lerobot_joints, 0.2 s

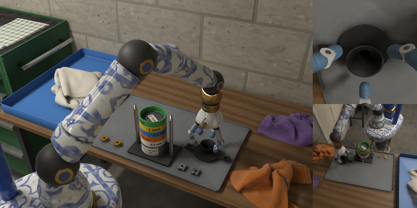R joints 8 41 6 89 -5 51 -84, 580 -35 62, 0 0 -100, 11 99 0, 69, tips 0 -43 146, 37 21 147, -37 21 147. Torso joints 498. Base. Camera -129 -690 912, 49 65 -58, 79 -61 -3
{"j1.pos": 7.8, "j2.pos": 40.9, "j3.pos": 5.9, "j4.pos": 88.5, "j5.pos": -5.3, "j6.pos": 50.9, "j7.pos": -83.9, "grip.pos": 49, "thumb_x.pos": 0.0, "thumb_y.pos": -42.5, "thumb_z.pos": 146.5, "index_x.pos": 36.8, "index_y.pos": 21.3, "index_z.pos": 146.5, "middle_x.pos": -36.9, "middle_y.pos": 21.4, "middle_z.pos": 146.5, "t1.pos": 498.3, "forward.pos": 0.0, "left.pos": 0.0, "turn_left.pos": 0.0}

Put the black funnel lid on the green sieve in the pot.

{"j1.pos": 7.8, "j2.pos": 41.5, "j3.pos": 5.9, "j4.pos": 88.8, "j5.pos": -5.4, "j6.pos": 49.9, "j7.pos": -83.7, "grip.pos": 34, "thumb_x.pos": 0.0, "thumb_y.pos": -30.5, "thumb_z.pos": 146.5, "index_x.pos": 26.8, "index_y.pos": 15.3, "index_z.pos": 146.5, "middle_x.pos": -26.9, "middle_y.pos": 15.4, "middle_z.pos": 146.5, "t1.pos": 498.3, "forward.pos": 0.0, "left.pos": 0.0, "turn_left.pos": 0.0}
